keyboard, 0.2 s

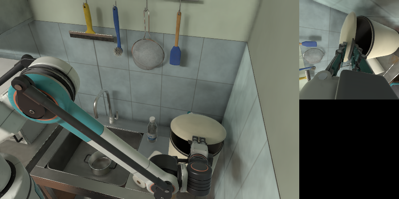R 190 682 533, 21 47 86, -11 88 -46, 22. Camera 1130, 0 65 76, 100 0 0

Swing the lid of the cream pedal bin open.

> d5 r41 w20 k4 j1 x1
